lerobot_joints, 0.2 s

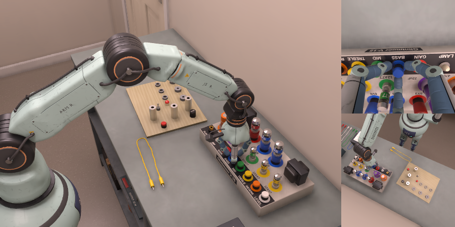R joints 13 49 72 0 53 -68, 599 -150 71, 1 -2 -100, 58 82 -1, 28, tips 0 -22 146, 19 11 146, -19 11 146. Torso joints 308. Base. Camera 84 -777 951, 32 68 -66, 89 -46 -4
{"j1.pos": 13.4, "j2.pos": 48.8, "j3.pos": 72.3, "j4.pos": 0.1, "j5.pos": 52.8, "j6.pos": -68.1, "grip.pos": 20, "thumb_x.pos": 0.0, "thumb_y.pos": -22.1, "thumb_z.pos": 145.6, "index_x.pos": 19.1, "index_y.pos": 10.8, "index_z.pos": 146.1, "middle_x.pos": -18.8, "middle_y.pos": 11.0, "middle_z.pos": 145.8, "t1.pos": 308.3, "forward.pos": 0.0, "left.pos": 0.0, "turn_left.pos": 0.0}

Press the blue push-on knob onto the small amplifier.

{"j1.pos": 13.5, "j2.pos": 47.2, "j3.pos": 71.9, "j4.pos": 0.1, "j5.pos": 54.8, "j6.pos": -68.2, "grip.pos": 21, "thumb_x.pos": 0.0, "thumb_y.pos": -23.0, "thumb_z.pos": 146.4, "index_x.pos": 18.9, "index_y.pos": 10.9, "index_z.pos": 146.1, "middle_x.pos": -20.1, "middle_y.pos": 11.7, "middle_z.pos": 146.7, "t1.pos": 308.4, "forward.pos": 0.0, "left.pos": 0.0, "turn_left.pos": 0.0}
